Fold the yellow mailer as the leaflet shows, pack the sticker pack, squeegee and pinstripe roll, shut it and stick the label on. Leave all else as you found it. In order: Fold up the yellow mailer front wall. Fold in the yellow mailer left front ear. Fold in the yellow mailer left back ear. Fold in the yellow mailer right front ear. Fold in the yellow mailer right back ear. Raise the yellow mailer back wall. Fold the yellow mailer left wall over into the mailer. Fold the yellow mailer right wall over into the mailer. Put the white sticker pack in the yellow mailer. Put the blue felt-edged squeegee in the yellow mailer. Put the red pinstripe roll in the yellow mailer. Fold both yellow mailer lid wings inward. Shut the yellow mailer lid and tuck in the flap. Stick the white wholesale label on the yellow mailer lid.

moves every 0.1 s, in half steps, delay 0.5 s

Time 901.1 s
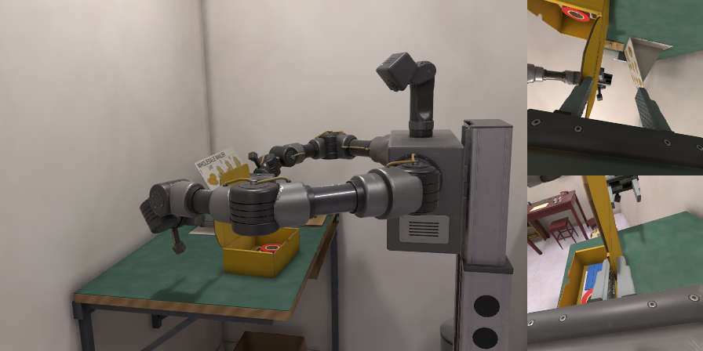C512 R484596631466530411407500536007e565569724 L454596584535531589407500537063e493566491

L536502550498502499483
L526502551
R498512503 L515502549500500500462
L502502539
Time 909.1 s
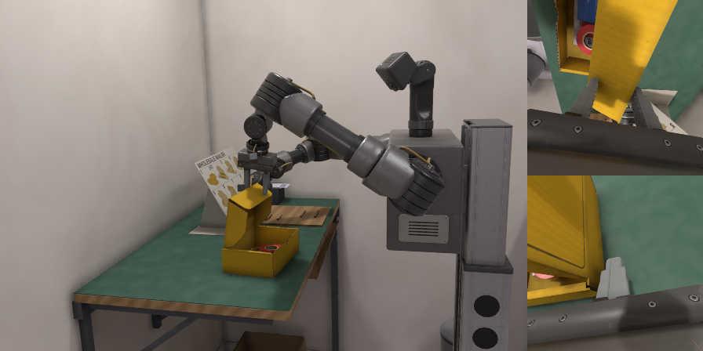C512 R480630636473564429407500536000e553568715 L493590622492598520407485535048e508515547

L527550490510498527500
L523548493511498525500e506508529
L518548494511498525500e508508537
L514542497510500522500
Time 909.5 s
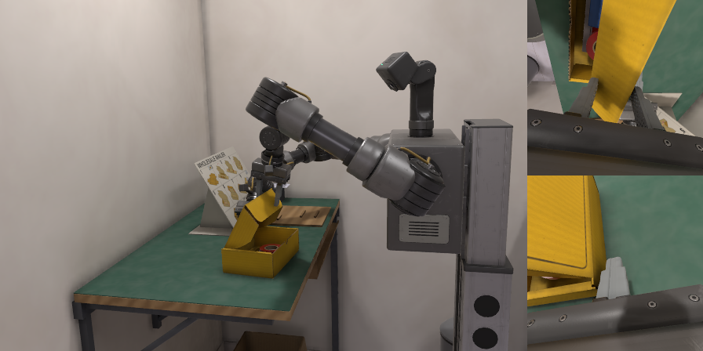C512 R480630636473564429407500536000e554568715 L500597618486597522408479533048e505517543

L511538497507500519500
L508534498507500516500
L504522500
hold
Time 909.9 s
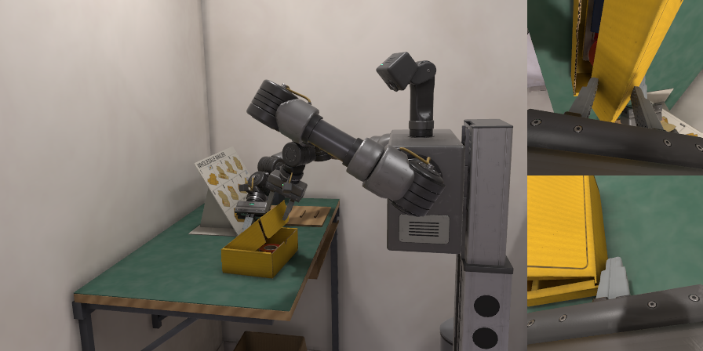C512 R480630636473564429407500536000e554568715 L507607616465589529414457529048e505519546

L499504502500500500500
hold
hold
L500504500494500487500
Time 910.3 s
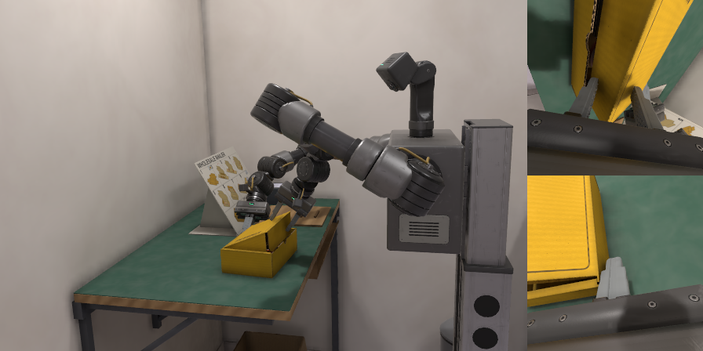C512 R480630636473564429407500536000e554568715 L509614615454582534421445526048e507521556

L504508498489502475500
L504510498489502468500
L505512499489504468511
L509512496489504468500
